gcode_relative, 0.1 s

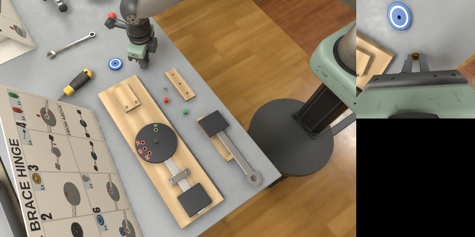R 561 -381 14, -1 0 -100, -74 -67 0, 18. Camera 790 146 791, -24 -35 -90, -83 56 1

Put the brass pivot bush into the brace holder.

G91 G1 X0.0 Y0.0 Z0.0 A0.0 B0.0 C0.0 S0.0
